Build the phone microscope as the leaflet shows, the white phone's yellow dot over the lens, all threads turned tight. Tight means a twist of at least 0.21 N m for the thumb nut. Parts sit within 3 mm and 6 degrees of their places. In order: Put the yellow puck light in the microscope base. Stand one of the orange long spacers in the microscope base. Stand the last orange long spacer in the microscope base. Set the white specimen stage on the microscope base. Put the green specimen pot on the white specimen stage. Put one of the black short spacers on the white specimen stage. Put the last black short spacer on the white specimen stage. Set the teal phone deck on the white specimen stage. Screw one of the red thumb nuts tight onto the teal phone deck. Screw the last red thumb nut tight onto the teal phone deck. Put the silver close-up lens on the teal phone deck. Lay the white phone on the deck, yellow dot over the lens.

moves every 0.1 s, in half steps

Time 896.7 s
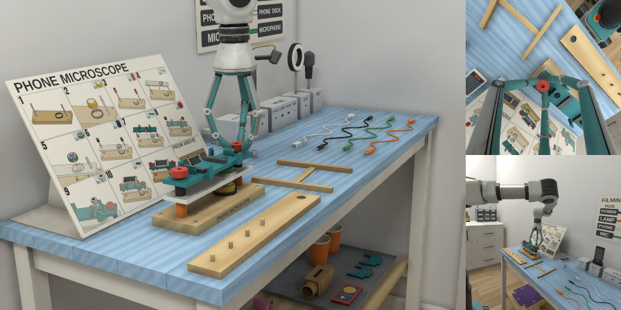C516 R499577533500600500470500405022t500482698i516504699m486512698e574475569

R498498498500528502500
R498498498500528500500t501528489i460497483
hold
Rt501528489i459498483
hold
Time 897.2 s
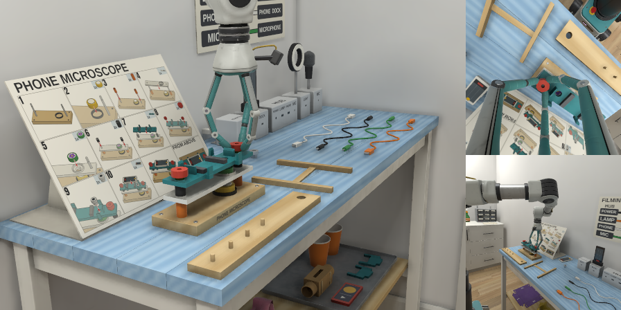C516 R499577533501600500459500409022t500482698i515504699m486512698e574475569

Rt501528489i458499483
hold
Rt501521493i469493488m522472487
Rt500507498i489500497m507490497
Rt500499500i501500500m499500500
Rt500499500i500501500m498500500
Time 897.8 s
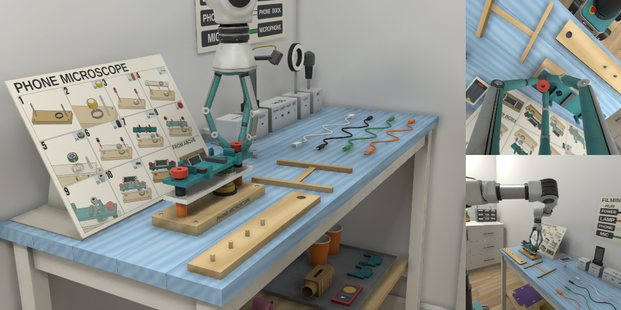C516 R499577533500600500458500409026t500481699i518504699m487514699e574475569

Rt500498500i500502500m497500500
R500498498t500498500i500502500m497500500
Rt500497500i501503500m497501500
hold
Rt500500499i501502499
Rt500501500i500501500
